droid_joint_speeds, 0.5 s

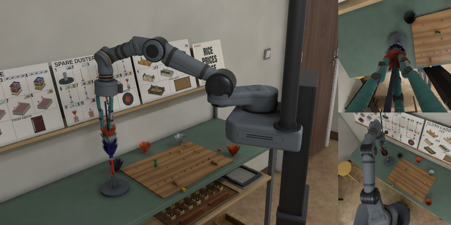R joints -29 23 56 52 -20 83 155, 697 144 342, 4 7 -100, 9 -99 -7, 31. Torso joints 985. Base. Camera -136 1270 888, 40 -85 -35, -91 -41 -4

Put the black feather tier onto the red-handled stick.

[0.14, 0.07, -0.06, 0.05, 0.00, -0.02, -0.24, 0.44, 0.000, 0.000, 0.000, 0.000]
